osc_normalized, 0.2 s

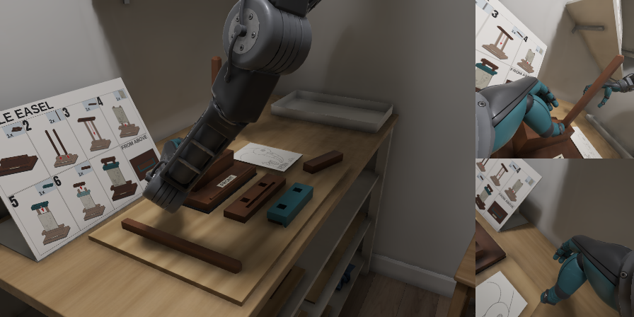R 362 -168 193, 0 1 -100, 97 26 0, 72, tips 15 3 125, 21 91 126, 4 91 125, -12 91 122. L 299 148 132, -14 -96 -24, -96 19 -18, 36, tips 15 -22 124, 21 -72 125, 4 -73 125, -13 -73 121. Base. Camera -228 898 531, 44 -79 -42, -87 -49 1

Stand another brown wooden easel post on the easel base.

[-0.001, 0.001, -0.092, 0.006, 0.004, -0.210, -0.51, 0.000, 0.000, 0.000, 0.000, 0.000, 0.000, 0.000, 0.000, 0.000, 0.000, 0.000, 0.000, -0.061, 0.167, -0.051, 0.262, -0.172, -0.167, 0.25, 0.000, 0.000, 0.000, 0.000, 0.000, 0.000, 0.000, 0.000, 0.000, 0.000, 0.000, 0.000, 0.000, 0.000, 0.000]
